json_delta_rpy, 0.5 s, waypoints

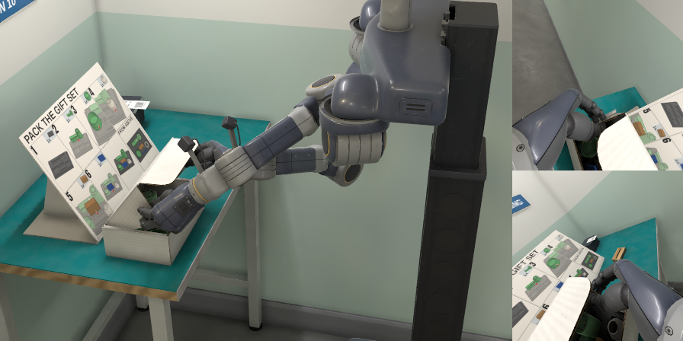R 508 -21 134, 93 15 -34, 13 -99 -10, 0, tips 15 38 124, 24 52 125, 7 52 125, -10 43 56, -22 42 51. L 517 193 136, 75 -45 -49, -33 -89 32, 1, tips 16 -38 125, 25 -53 126, 6 -56 125, -10 -42 56, -22 -42 51. Base. Camera -47 1458 1057, 21 -83 -52, -97 -23 -3

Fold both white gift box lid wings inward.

{"right": {"position": {"x": 1.1, "y": 1.9, "z": -0.7}, "rotation": {"roll": -0.1, "pitch": 0.4, "yaw": 0.2}, "thumb": {"thumb_x": 2.9, "thumb_y": 16.2, "thumb_z": -6.5}, "index": {"index_x": -1.8, "index_y": -6.4, "index_z": -3.2}, "middle": {"middle_x": -1.3, "middle_y": -8.1, "middle_z": -4.3}, "ring": {"ring_x": -0.2, "ring_y": -0.2, "ring_z": -0.1}, "little": {"little_x": 0.4, "little_y": 0.0, "little_z": -0.1}}, "left": {"position": {"x": -1.5, "y": -4.8, "z": -2.4}, "rotation": {"roll": -1.7, "pitch": 0.3, "yaw": -2.3}, "grip": 0.07, "thumb": {"thumb_x": 0.0, "thumb_y": 2.1, "thumb_z": 0.0}, "index": {"index_x": 0.2, "index_y": -3.6, "index_z": 0.5}, "middle": {"middle_x": 0.2, "middle_y": -3.4, "middle_z": 0.2}, "ring": {"ring_x": -0.3, "ring_y": 0.6, "ring_z": 0.2}, "little": {"little_x": 0.7, "little_y": 0.8, "little_z": 0.4}}, "base": {"forward": -0.1, "left": 0.0, "turn_left": 0.0}}
